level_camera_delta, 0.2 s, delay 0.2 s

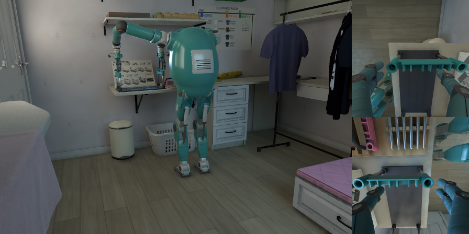R -141 118 2398, -3 100 0, 37 1 -93, 110, tips 0 -64 146, 12 64 147, -12 63 147. L -515 119 2262, -1 100 0, -30 0 95, 111, tips 0 64 146, 12 -63 147, -12 -65 146. Base. Camera 1067, -1 24 97, 100 2 0

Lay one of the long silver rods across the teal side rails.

R500486500500500500501t500500500i500499500m500501500 L500486501500500500501t500500500i500500500m500501500 B500500500
